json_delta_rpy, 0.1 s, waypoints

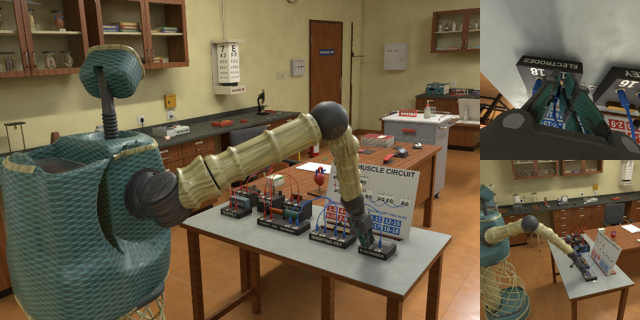R 878 -459 63, 46 -8 -88, 18 98 1, 11. Base. Camera -639 -1150 817, 72 65 -24, 66 -75 -4

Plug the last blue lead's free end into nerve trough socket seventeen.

{"arm": {"position": {"x": -0.8, "y": -0.4, "z": -1.1}, "rotation": {"roll": 0.7, "pitch": 4.8, "yaw": -0.1}, "grip": 0.00}, "base": {"forward": -0.1, "left": 0.0, "turn_left": 0.0}}
